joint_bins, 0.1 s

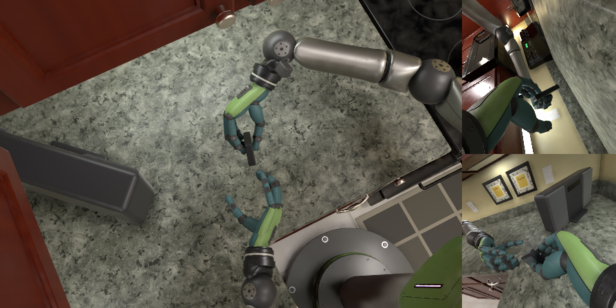R joints 71 10 -65 55 123 -74 -8, 554 100 1065, -71 42 -56, 50 87 1, 10, tips 16 33 124, 21 59 125, 3 57 126, -13 56 121, -28 54 110. L joints 10 67 -33 132 5 -8 -26, 490 167 1049, 98 -13 -16, 12 99 -8, 70, tips 15 -5 125, 21 -89 125, 4 -89 125, -12 -90 122, -28 -92 108. Camera 363 323 2127, 19 -17 -97, -68 -74 0

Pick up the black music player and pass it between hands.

125 126 133 124 135 121 128 0 128 128 128 128 128 128 128 128 128 128 128 128 128 128 128 133 126 121 128 126 131 124 184 128 128 128 128 128 128 128 128 128 128 128 128 128 128 128
